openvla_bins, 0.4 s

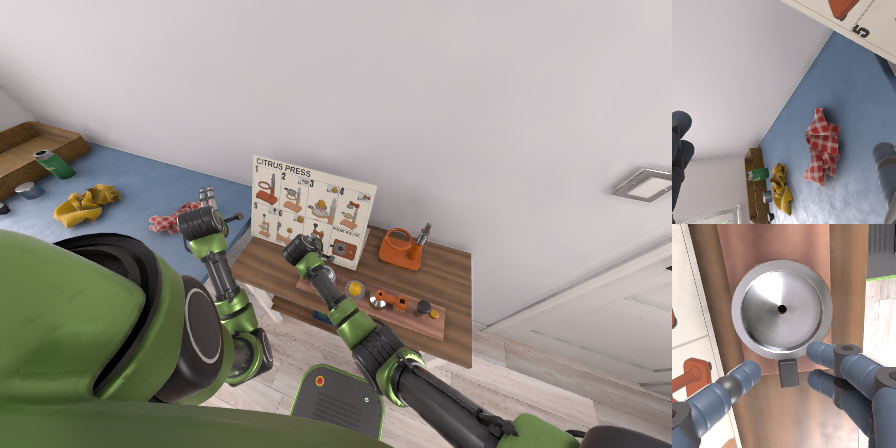R -81 164 875, 1 62 79, -36 73 -58, 33, tips 0 -26 145, 12 25 147, -12 25 147. L -406 -48 761, -39 -46 80, 14 82 55, 126, tips 0 75 145, 12 -74 147, -12 -74 147. Base. Camera 911, 0 -61 -79

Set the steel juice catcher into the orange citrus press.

119 133 141 129 127 127 68 128 128 128 128 128 128 128 128 128 128 128 128 128 128 128 255 128 128 128 128 128 128 128 128 128 128 128 128
